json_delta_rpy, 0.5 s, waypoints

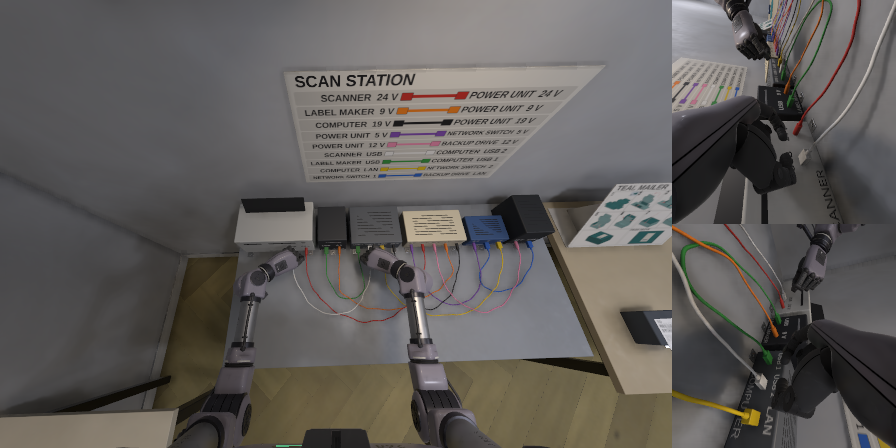R 472 -143 86, 68 4 -74, 9 99 14, 10, tips 15 28 108, 22 63 110, 5 44 66, -12 41 59, -28 39 53. L 472 175 77, 70 1 -72, -15 98 -14, 9, tips 16 -29 108, 22 -62 109, 5 -44 66, -12 -41 59, -27 -39 54. Base. Head 0 66. Camera 219 0 934, 41 0 -91, 0 -100 0

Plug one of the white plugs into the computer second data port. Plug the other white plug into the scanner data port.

{"right": {"position": {"x": -10.9, "y": -0.2, "z": 9.4}, "rotation": {"roll": 0.1, "pitch": -0.1, "yaw": 0.0}, "grip": 0.10, "thumb": {"thumb_x": -0.3, "thumb_y": 0.5, "thumb_z": -0.3}, "index": {"index_x": -0.2, "index_y": -0.6, "index_z": 0.0}, "middle": {"middle_x": 0.0, "middle_y": 0.2, "middle_z": 8.2}, "ring": {"ring_x": 0.1, "ring_y": -1.5, "ring_z": 7.2}, "little": {"little_x": 0.3, "little_y": -1.9, "little_z": 5.8}}, "left": {"position": {"x": -23.0, "y": -1.0, "z": 19.9}, "rotation": {"roll": 0.0, "pitch": -0.1, "yaw": 0.0}, "grip": 0.09, "thumb": {"thumb_x": 0.0, "thumb_y": -0.9, "thumb_z": 0.3}, "index": {"index_x": -0.1, "index_y": -0.5, "index_z": 0.2}, "middle": {"middle_x": 0.0, "middle_y": 0.8, "middle_z": 7.4}, "ring": {"ring_x": 0.1, "ring_y": 1.0, "ring_z": 6.3}, "little": {"little_x": 0.2, "little_y": 0.8, "little_z": 4.7}}}
